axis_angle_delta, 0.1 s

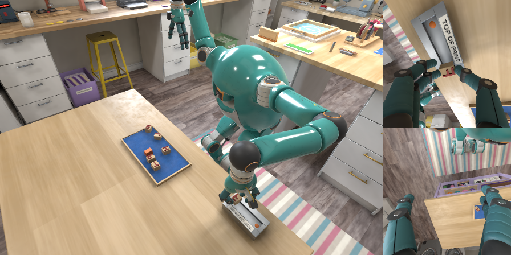R 292 -230 303, 0 0 -100, 0 100 0, 126, tips 0 -75 146, 12 74 147, -12 74 147. L 477 486 72, -16 -3 -99, 94 -31 -14, 29, tips 0 23 146, 12 -27 147, -12 -18 146. Base. Camera 807 711 686, -41 -63 -66, -85 53 3

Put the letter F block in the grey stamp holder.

right position: 0.0 0.0 0.0
left position: -0.3 1.7 -0.3; rotation: 0.18 0.34 0.92 6.5; gripper: 1.4; thumb: 0.0 -0.5 -0.2; index: 0.0 0.0 0.0; middle: 0.0 0.9 -0.3
base: 0.0 0.0 0.0
